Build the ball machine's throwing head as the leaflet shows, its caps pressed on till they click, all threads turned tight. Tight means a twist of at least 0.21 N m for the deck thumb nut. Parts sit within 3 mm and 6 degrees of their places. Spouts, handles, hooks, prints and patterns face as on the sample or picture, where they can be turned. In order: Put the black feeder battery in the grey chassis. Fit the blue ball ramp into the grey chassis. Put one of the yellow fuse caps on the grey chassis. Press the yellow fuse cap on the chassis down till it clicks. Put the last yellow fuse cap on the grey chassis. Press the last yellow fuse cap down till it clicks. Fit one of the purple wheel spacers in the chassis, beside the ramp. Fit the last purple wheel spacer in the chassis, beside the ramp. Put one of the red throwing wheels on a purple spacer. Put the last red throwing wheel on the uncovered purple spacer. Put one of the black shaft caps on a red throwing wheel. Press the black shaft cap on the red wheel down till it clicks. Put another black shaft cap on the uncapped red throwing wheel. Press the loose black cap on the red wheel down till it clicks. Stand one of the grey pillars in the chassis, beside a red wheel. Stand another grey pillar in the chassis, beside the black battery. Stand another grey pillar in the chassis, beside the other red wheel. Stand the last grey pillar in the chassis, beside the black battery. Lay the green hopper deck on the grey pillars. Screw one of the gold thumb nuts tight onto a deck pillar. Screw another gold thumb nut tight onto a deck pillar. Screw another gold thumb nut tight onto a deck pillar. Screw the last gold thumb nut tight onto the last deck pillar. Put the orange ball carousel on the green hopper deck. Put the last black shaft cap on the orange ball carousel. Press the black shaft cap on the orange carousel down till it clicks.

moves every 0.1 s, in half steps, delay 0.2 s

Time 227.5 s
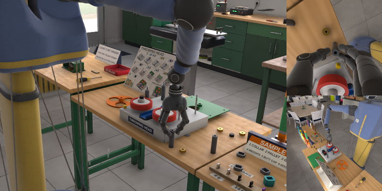C522 R538674592500600500402500480014t500482675i515518677m485519677e536526502

R498498500t500505498i500496498m500497499
Rt500515493i500488495m500490496
Rt500517493i500487495m500489495
Rt500512495i500490496m500491496
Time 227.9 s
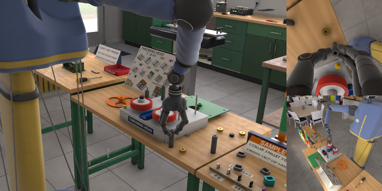C522 R538674592500600500402500480013t500482676i515517677m485517678e536526502

Rt500511496i500490497m500491497
Rt500510496m500492497
R498492500
R498476502i500491497
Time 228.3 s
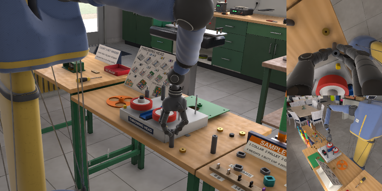C522 R538674592500600500402500480010t500484675i515516677m485517677e536526502

R498452502502500500500t500509497m500493498
R498420506
R499398510i500492497
R503386520t500510496i500491497m500492497
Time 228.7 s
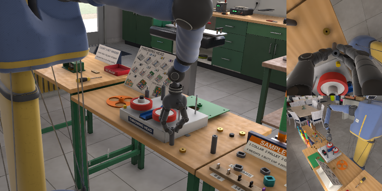C522 R538668592500600501402500480010t500483676i515516677m485517677e532524498

R506388530498500502500t500511496i500490497
R511392545t500513495i500489496m500490496
R516400561498500504500t500512495m500491497e536478536
R521418581e555478559
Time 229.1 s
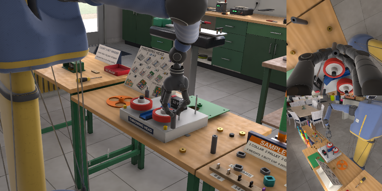C522 R539645597500600501402500480010t500484676i515516678m485517677e531520497

R524436597t500510496i500490496m500492497e569478580
R526456605498500502500e574478594
R528468607e570478602
R526480599500500502500i500491497e560470597
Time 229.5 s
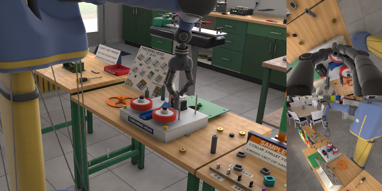C522 R544630613499600501402499480010t500484676i515516677m485517677e545516513

R519488581t500509497m500493498e545468582
R511498553e527480553
R503510526e511502525
R498510506e500512504
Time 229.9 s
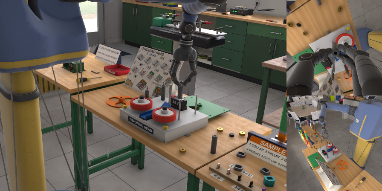C522 R550627632497600500402497480010t500483676i515516678m485517677e556509531

R498502500t500508497i500492497m500494498
hold
Rt500507497i500493497m500495498
hold
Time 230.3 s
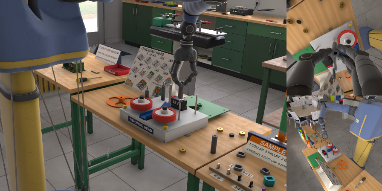C522 R550629634497600500402497480011t500483676i515516678m485517678e556511531

R496500500498500498500
R496502500496500498500
R496504500t500508497i500492497
R496506500m500494498
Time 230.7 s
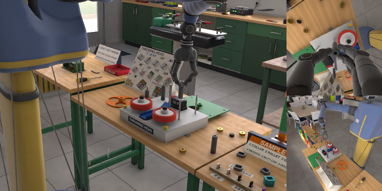C522 R550629634498600500402498480011t500483676i515516677m485517678e557511533

R496508500500500498500t500509497
R498508500
R498506500
R496506500
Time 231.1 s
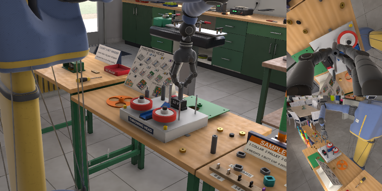C522 R550632634499600499402498480011t500483676i515516677m485517678e557511534

hold
R496500500t500507497m500495498
hold
hold
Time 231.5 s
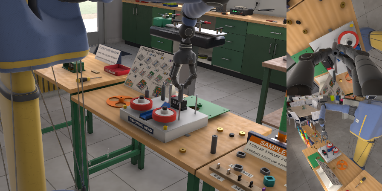C522 R550633634499600499402498480011t500483676i515516677m485517678e557512534

R498516500
R498536500
R496550500
R498554502t500508497e505520510
R498556500t500509497i500491497m500494498
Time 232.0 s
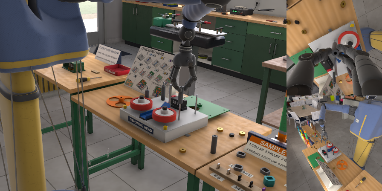C522 R550638634499600498402498480011t500483676i515516677m485516677e558515535

R496556500
R496556500
R498554500
R496542500
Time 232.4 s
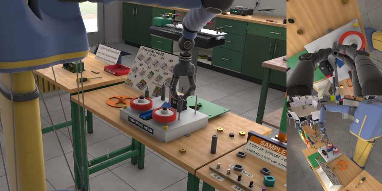C522 R550652634498600498402498480010t500483676i515516677m485516677e559520538

R496530498
R496514500t500508497i500492497m500495498
hold
Rt500507497
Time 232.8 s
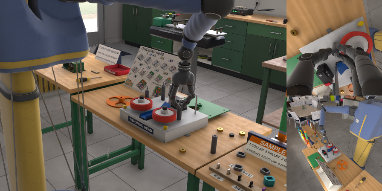C522 R550659634498600498402498480010t500483676i515516677m485517677e560524540

R498500500
Rt500505498i500494498m500496499
R498498500t500502500i500498500m500499500
R496496500t500499500i500501500m500501500
